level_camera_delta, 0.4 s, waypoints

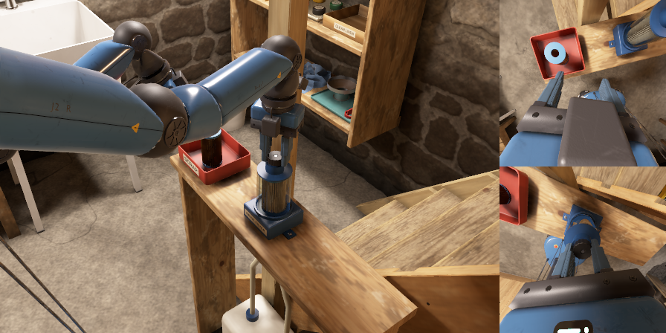R 55 595 776, 0 100 0, 92 0 -39, 32. L -139 591 900, 42 91 8, 19 0 -98, 70. Base. Camera 781, 0 63 78, 100 0 0

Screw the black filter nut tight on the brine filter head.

R500499501500500500515 L500500500500500500500 B500500500
